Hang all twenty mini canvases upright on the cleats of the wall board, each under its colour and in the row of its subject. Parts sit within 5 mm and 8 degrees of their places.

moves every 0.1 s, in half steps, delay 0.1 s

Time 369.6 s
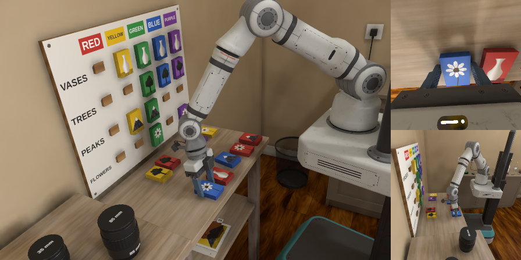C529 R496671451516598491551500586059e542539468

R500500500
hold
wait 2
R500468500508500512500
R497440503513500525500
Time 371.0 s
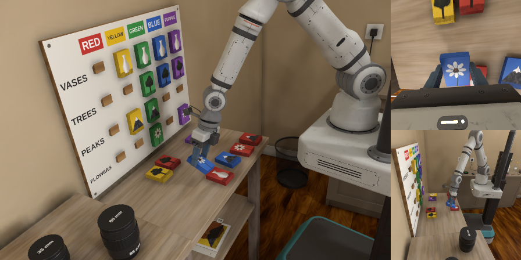C529 R489652468468595495548521585055e559519477

R474488581511506534500
R475488583516506533500
R477490584518506532500
R478492582519506531500
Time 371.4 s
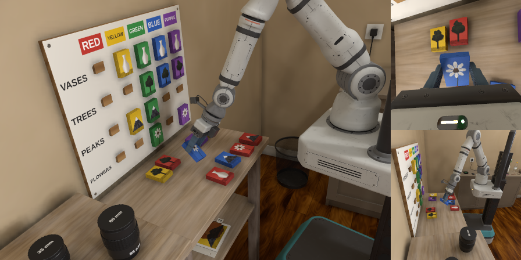C529 R484649485445584503546527585055e559518484

R477494580522506530500
R476492577522508530500
R477492575524508529500
R478494573526508525500
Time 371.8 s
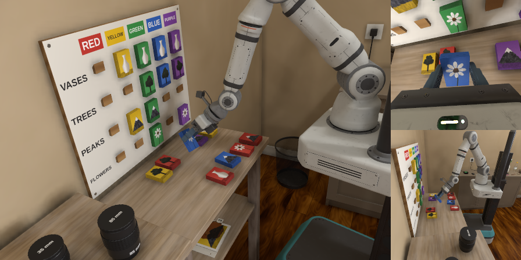C529 R479648502429568517544524587055e555522490

R478494571526508525500
R478494571526508525500
R477494569529508524500
R477494564529508522500
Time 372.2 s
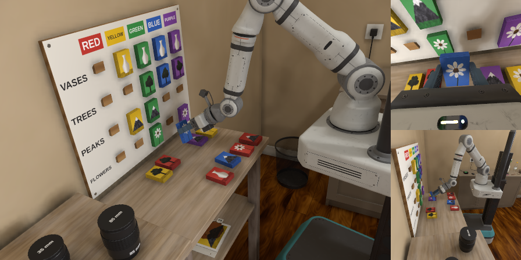C529 R474647518419549532545515588055e549529495

R475494559529508522500
R474494556528510521500
R477494545522508519500
R480496528516504514500
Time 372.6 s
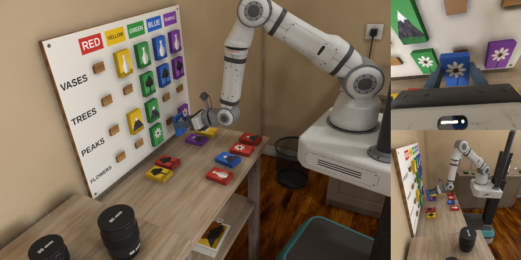C529 R469646529416530544548505588055e541539500

R490496513509502509500
hold
R500498500
hold
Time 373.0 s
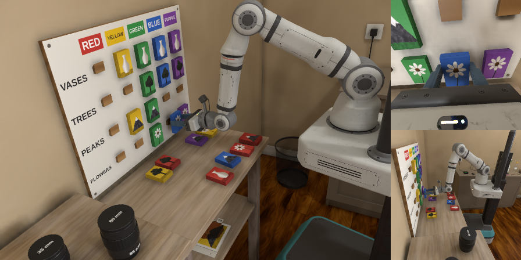C529 R466645535415518549550501586055e539544502

R497500501
R485500509
R472500518
R469502519
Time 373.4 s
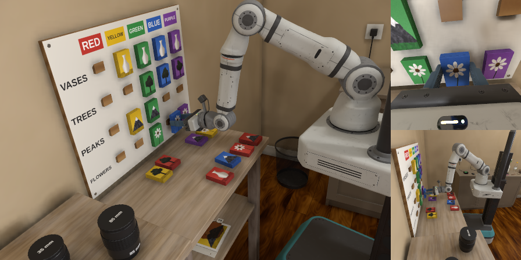C529 R465645536415518549550501586055e539545502

R476506513
R486514507
R494524504
R497518501
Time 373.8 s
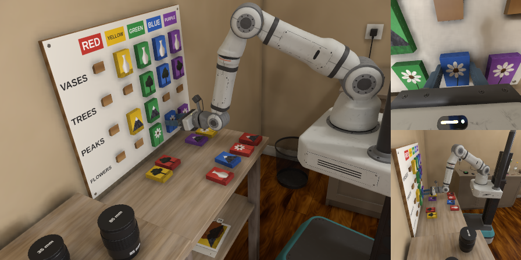C529 R459647539415518549550501586055e537547504

hold
R501498498
hold
R500500500500500500517
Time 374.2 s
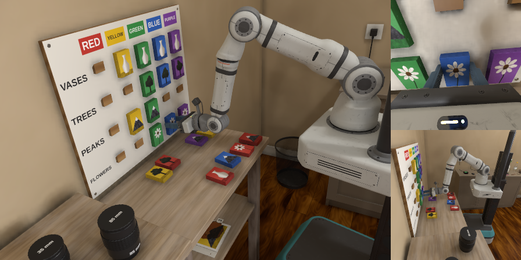C529 R459649539415518549550501586055e536550505

hold
hold
hold
hold
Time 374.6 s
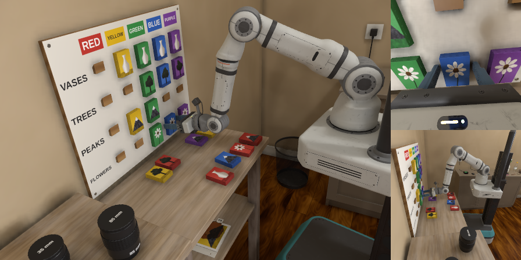C529 R459649539415518549550501586072e536550505

hold
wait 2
R524496487494500489500
R546492472487500476500
R551492460477498474500
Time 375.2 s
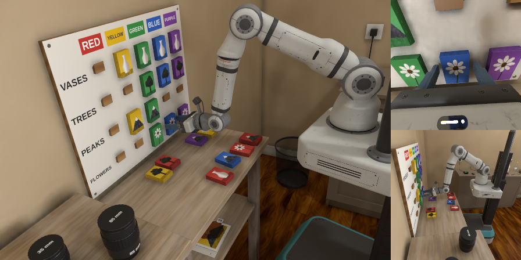C529 R462649537416524549550501586072e537547504

R545502455471496476500
R540508450469494477500
R538506445468494479500
R536506440469496477500
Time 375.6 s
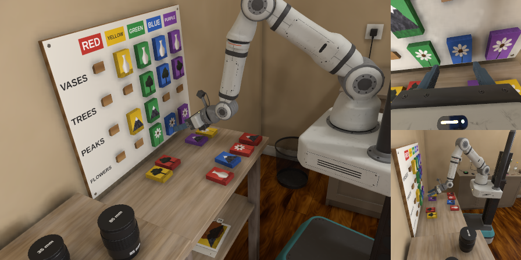C529 R472649527421548538548510587072e546534500

R535508437470496475500
R536508435470496473500
R539510434470496473500
R538510431473496472500
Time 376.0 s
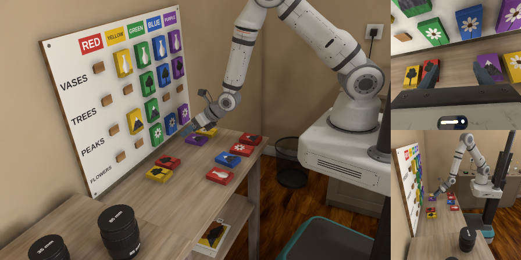C529 R479650515429566526549520585072e553525496

R539510430475496469500
R541508429477496468500
R541508429480498467500
R539510428483498466500
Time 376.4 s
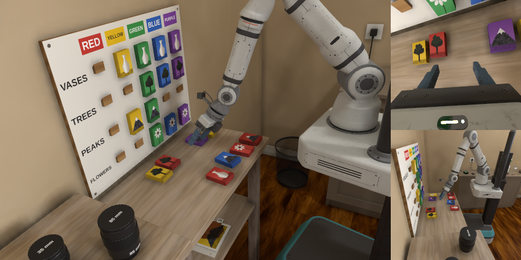C529 R488652498447585508552524582072e558519491

R540512426483496464500
R540512426489496462500
R542510427493496462500
R540512431498498462500
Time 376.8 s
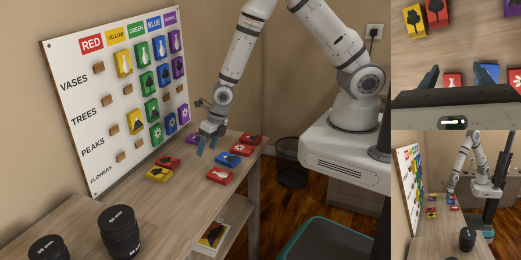C529 R497655483472596499556517581072e560518485

R539514434500498461500
R531518451502498468500
R522518466502498477500
R512510483501500487500
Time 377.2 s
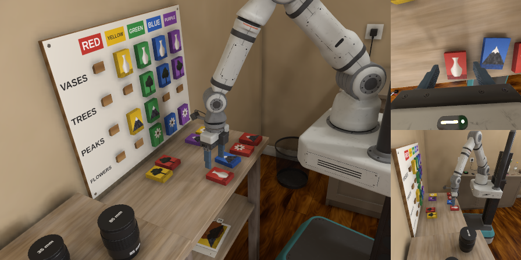C529 R505658470497600499557502582072e557520478

hold
hold
hold
R500532500
R502560501
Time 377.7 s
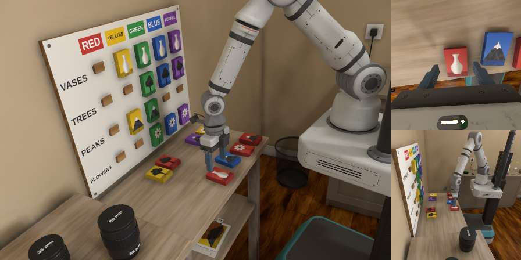C529 R505659469500600500558500582072e555522476

R500560500
R500540500500500500482
R500522500
R500512500
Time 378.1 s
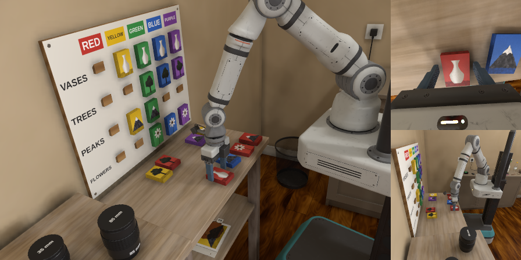C529 R506670469501600500558500582072e549529476

R500504500
hold
hold
hold
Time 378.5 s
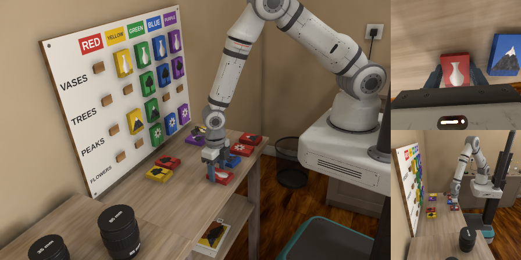C529 R506671469500600500558500582055e548530475

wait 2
R500470500
R498440499499500502500
R484424497496496514500
R469428497492494527500
